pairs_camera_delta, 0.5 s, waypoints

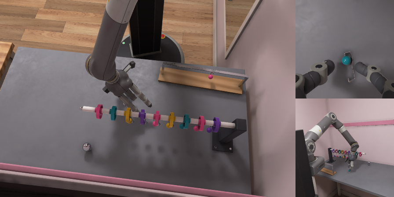R -90 -35 1009, 26 28 93, 62 68 -38, 37, tips 0 -31 175, 30 123 158, 0 30 178, -30 125 157. Base. Camera 1784, 0 -38 -92

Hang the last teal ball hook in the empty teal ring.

position x=+1 y=+5 z=-1 rotation rx=-2.8 ry=-5.1 rz=-2.3 grip=+1 thumb thumb_x=+0 thumb_y=+0 thumb_z=+0 index index_x=+0 index_y=+2 index_z=-2 middle middle_x=+0 middle_y=+0 middle_z=+0 ring ring_x=+0 ring_y=+0 ring_z=+0 | base forward=+0 left=+0 turn_left=+0.0
